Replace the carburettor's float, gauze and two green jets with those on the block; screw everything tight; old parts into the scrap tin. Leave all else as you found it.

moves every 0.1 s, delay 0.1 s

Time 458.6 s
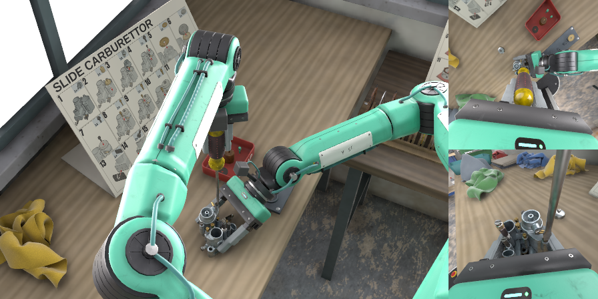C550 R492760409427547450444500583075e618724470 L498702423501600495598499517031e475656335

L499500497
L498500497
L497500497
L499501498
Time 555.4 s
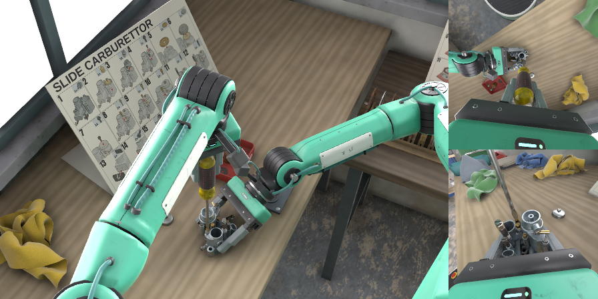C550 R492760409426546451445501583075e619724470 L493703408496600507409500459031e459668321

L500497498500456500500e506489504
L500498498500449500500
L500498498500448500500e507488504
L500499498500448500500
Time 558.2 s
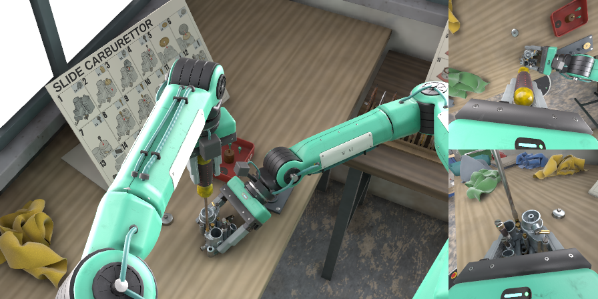C550 R492760409426546451445501583075e619724470 L493703407503600494591500541031e467652321

L500500499499553500500
L500500499500553500500
L500500499500554500500e496512503
L499500499500554499500
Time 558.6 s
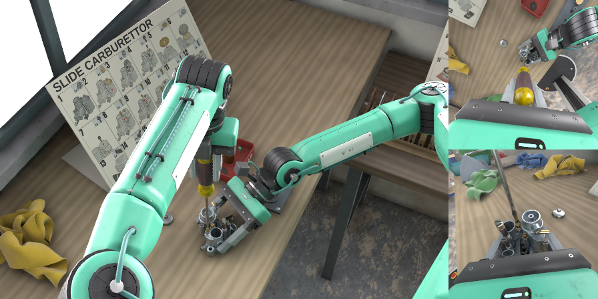C550 R492760409426546451445501583075e619724470 L493703408497600493594500465031e466656323

L500500499500553500500e496510501
L500500499500553499500
L500500499500554499500e494511500
L500500499499554500500
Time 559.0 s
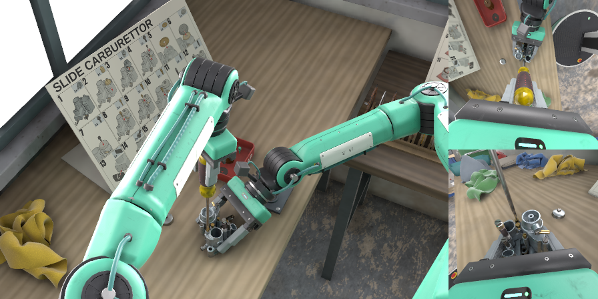C550 R492760409426546451445501583075e619724470 L492703408492600497539501408031e464660322

L501500499499554500500
L501500499499553499500e495512500
L500500499499553499500
L501500499499554499500
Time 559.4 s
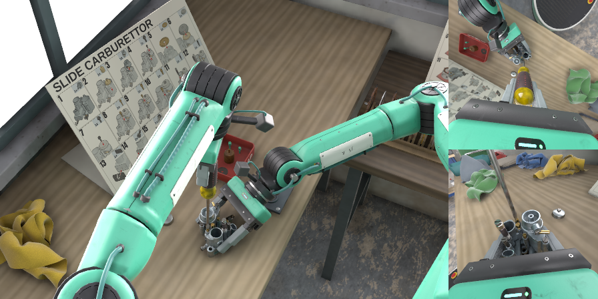C550 R492760409426546451445501583075e619724470 L492703408492600503461500408031e461665321

L501500499499554499500e495513500
L501499499499549500500
L501496498500527500500
L500493498500501500500
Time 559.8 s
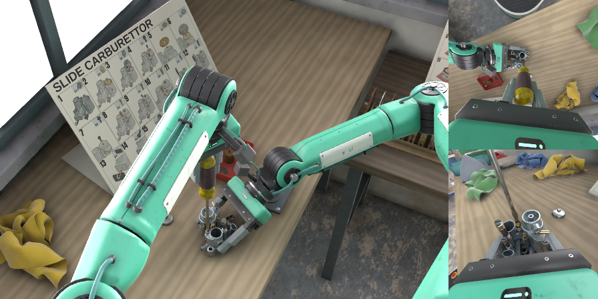C550 R492760409426546451445501583075e619724470 L493703409496600507409499458031e459669321

L500494498500475500500e504491502
L500497498500456500500e505488501
L500498498500449500500
L500498498500448500500
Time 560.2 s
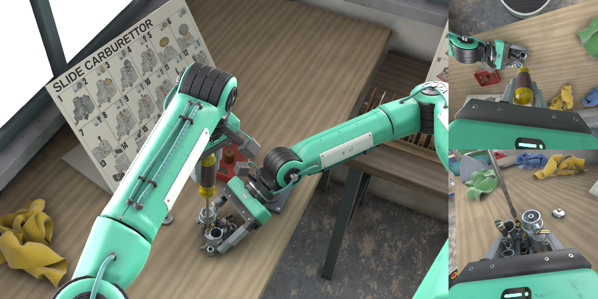C550 R492760409426546451445501583075e619724470 L492702408494600505436500424031e461665321

L500499498500447500500e507489503
L500499497501447501500
L500498497501448501500
L501498498500448500500e506491503
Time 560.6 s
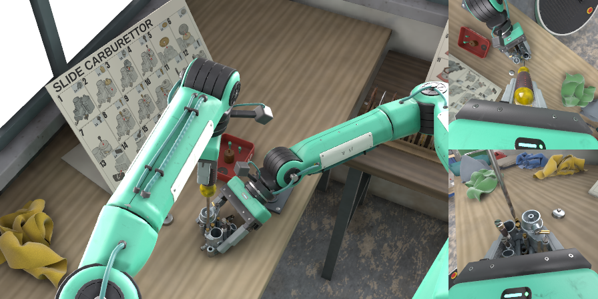C550 R492760409426546451445501583075e619724470 L492702408492600500509500400031e464660322

L501500498500448500500
L501500498501448500500e505491502
L501499498501447500500
L501499498501447500500e504493500
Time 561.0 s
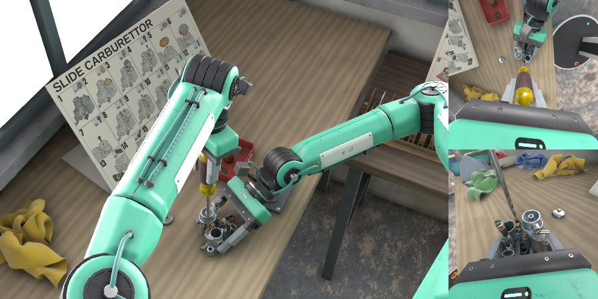C550 R492760409426546451445501583075e619724470 L493702408495600494577500436031e466656323

L501500498500448500500
L501500498500448500500e504491498
L501500499501447500500
L501499498501451500500e503491496
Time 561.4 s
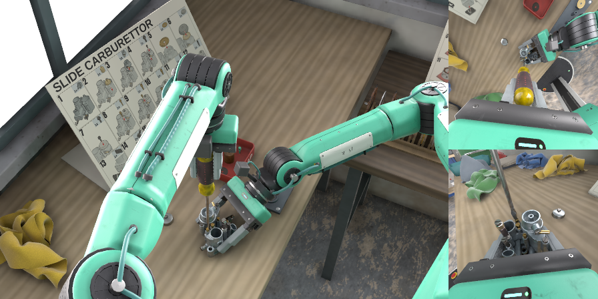C550 R492760409426546451445501583075e619724470 L493703408500600492600500509031e468652322

L501500498500470500500
L500500499500489500500
L500500498
L499499497
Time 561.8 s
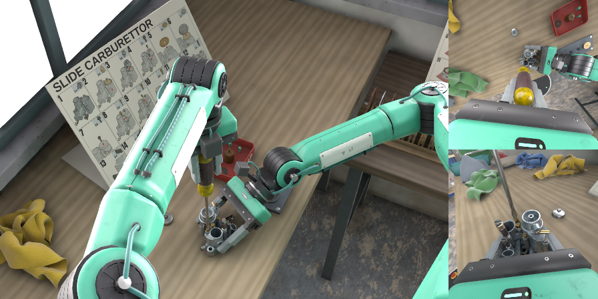C550 R492760409426546451445501583075e619724470 L493703408503600493589500545031e468650321

L498498496
L498499496
L500500498
L501501499
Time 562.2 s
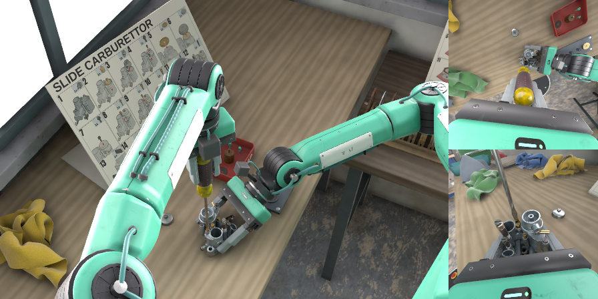C550 R492760409426546451445501583075e619724470 L493703407504600494589499545031e467651320

L501501499
hold
hold
L500500499500522500500
